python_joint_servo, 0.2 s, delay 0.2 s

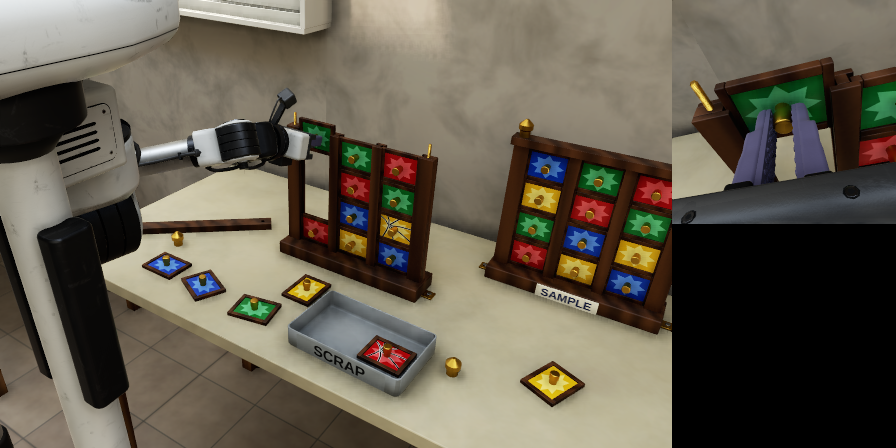R joints -78 74 88 133 -16 -60 116, 798 72 281, 96 1 -28, 0 -100 -2, 14. Torso joints 650. Base. Camera -96 -553 697, 74 46 -49, 54 -84 2
arm.servo_j([-1.368, 1.295, 1.537, 2.321, -0.284, -1.047, 2.017])
arm.gripper.move(0.014)
torso.move(0.650)
base.move(0.000, 0.000, 0.000)

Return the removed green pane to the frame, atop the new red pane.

arm.servo_j([-1.435, 1.114, 1.743, 2.258, -0.032, -0.931, 2.015])
arm.gripper.move(0.000)
